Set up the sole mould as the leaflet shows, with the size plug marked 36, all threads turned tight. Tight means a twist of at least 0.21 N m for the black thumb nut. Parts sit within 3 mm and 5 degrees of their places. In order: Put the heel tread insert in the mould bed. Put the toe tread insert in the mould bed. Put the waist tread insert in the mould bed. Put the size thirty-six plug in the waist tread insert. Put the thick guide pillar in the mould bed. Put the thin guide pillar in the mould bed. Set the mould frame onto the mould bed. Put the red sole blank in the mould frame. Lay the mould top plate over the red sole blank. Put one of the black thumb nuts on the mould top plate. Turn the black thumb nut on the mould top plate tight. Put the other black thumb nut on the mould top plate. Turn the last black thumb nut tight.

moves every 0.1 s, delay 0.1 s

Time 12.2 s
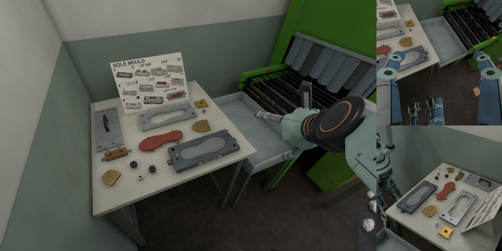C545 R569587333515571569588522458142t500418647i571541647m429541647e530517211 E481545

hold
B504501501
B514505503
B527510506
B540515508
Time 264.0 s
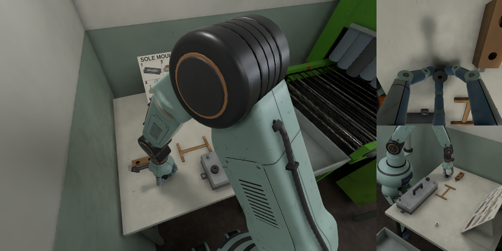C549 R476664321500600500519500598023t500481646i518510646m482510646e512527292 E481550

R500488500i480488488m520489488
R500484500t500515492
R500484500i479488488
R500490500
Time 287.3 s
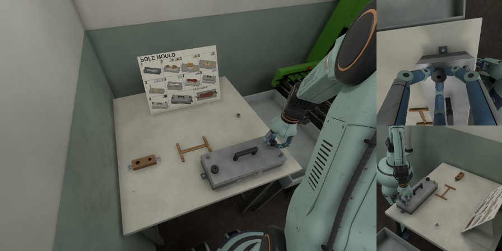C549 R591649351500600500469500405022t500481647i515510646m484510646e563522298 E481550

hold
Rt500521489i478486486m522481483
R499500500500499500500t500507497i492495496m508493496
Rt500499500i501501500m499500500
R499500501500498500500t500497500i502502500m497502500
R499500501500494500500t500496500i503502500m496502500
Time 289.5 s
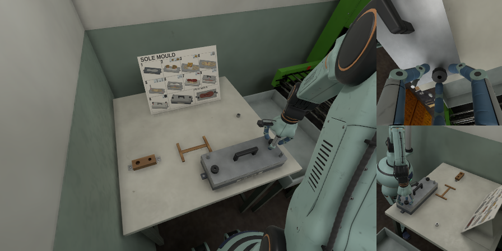C549 R591649351500600500536500593044t500470647i526515646m474515646e563522298 E481550

R500500500500444499500
R500500500500443500500
R500500500500445500500
R500500500500444500500
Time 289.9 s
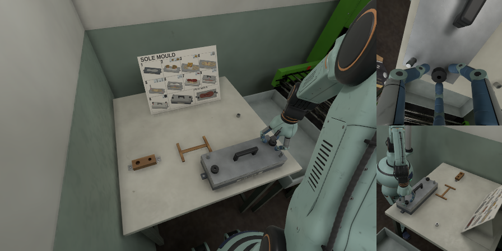C549 R591649351500600500454500589044t500470647i526515646m474515646e563522298 E481550

R500500500500444499500
R500500500500444499500
R500500500499444499500
R500500500499445499500
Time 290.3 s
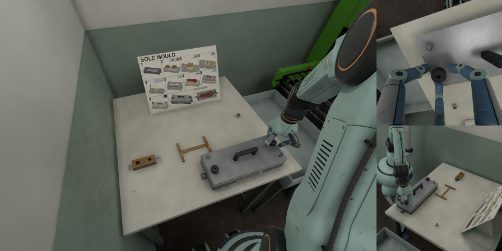C549 R591649351500600500403500525044t500470647i526515646m474515646e563522298 E481550

R500500500500444500500
R500500500500445500500
R500500500500444500500
R500500500500447499500
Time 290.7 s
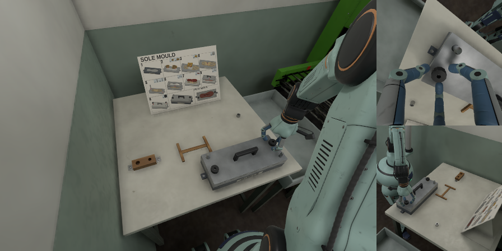C549 R591649351500600500417500444044t500470647i526515646m474515646e563522298 E481550

R500500500500468499500
R500500500500489500500
hold
R500500500500500500500
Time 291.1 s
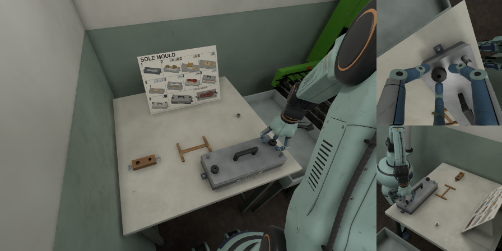C549 R591649351500600500436500423044t500470647i526515646m474515646e563522298 E481550

Rt500507500i496497501m504497501
R500499500500501500500t500513500i490494501m510494501
R500499500500502500500t500513500i490494500m510494500
R500500500500503500500t500504499i495497498m505497498
R500500499500508500500t500510494i488493493m512493493
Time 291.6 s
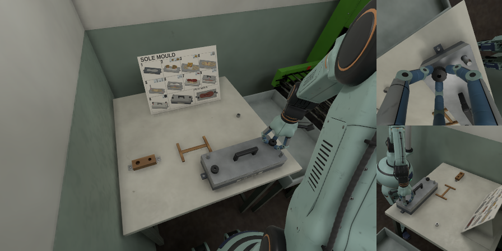C549 R591649351500600500435500424026t500479648i519511648m482510647e563522298 E481550

R500500499500526500500t500519488i477487484m522487485
R500500499500545501500t500523487i474486482m525486483
R500499499500554501500t500524486i472484480m527485481
R500499499500556500500
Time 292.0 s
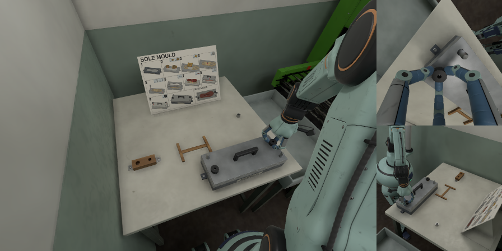C550 R591649351500600500408500461023t500480646i517510645m483508645e563522298 E481550

R499499499500557500500
R499498499500556501500i473483480m528486481
R499498499500556501500
R499499499500556500500
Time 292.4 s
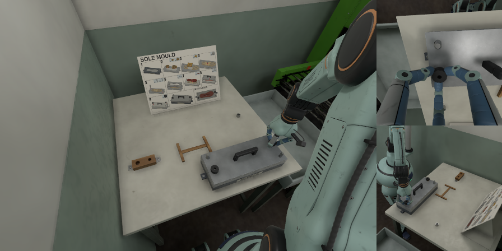C550 R591649351500600500410500543022t500481645i517510645m483508645e563522298 E481550

R499498499500556500500
R499498500500556500500
R499499500500556501500i474482480m528487481
R499498500501556501500
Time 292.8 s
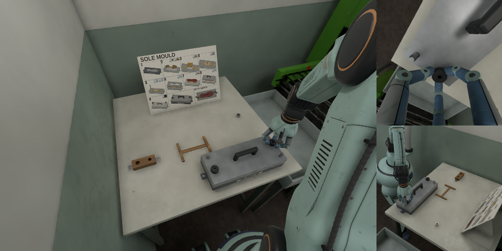C549 R591649351500600499471501596022t500481645i517510645m483509645e563522299 E481550

R499498500501556500500
R499499500500556500500
R499498500500556501500
R499498500501556501500
